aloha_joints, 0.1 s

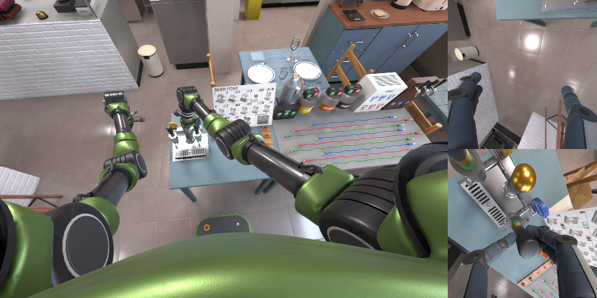R joints -29 50 32 20 -95 56, 644 105 1041, 25 -12 -96, 85 -44 28, 17, tips 0 -17 143, 12 13 145, -12 21 147. L joints 18 36 58 -13 -103 -16, 689 443 1044, 45 16 -88, -89 4 -45, 126, tips 0 75 145, 12 -74 147, -12 -74 147. Torso joints 831. Base. Head -6 63. Camera 100 -2 1816, 45 -5 -89, -10 -99 0
[0.308, 0.628, 1.005, -0.221, -1.802, -0.283, 1.00, 0.000, 0.075, 0.145, 0.012, -0.074, 0.147, -0.012, -0.074, 0.147, -0.514, 0.880, 0.551, 0.352, -1.653, 0.978, 0.14, 0.000, -0.017, 0.143, 0.012, 0.013, 0.145, -0.012, 0.021, 0.147, 0.831, 0.000, 0.000, 0.000, -0.101, 1.100]

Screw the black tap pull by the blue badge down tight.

[0.307, 0.623, 1.015, -0.221, -1.807, -0.282, 1.00, 0.000, 0.075, 0.145, 0.012, -0.074, 0.147, -0.012, -0.074, 0.147, -0.510, 0.860, 0.591, 0.405, -1.556, 1.275, 0.00, 0.000, 0.008, 0.131, 0.012, -0.003, 0.138, -0.012, -0.008, 0.134, 0.831, 0.000, 0.000, 0.000, -0.104, 1.100]
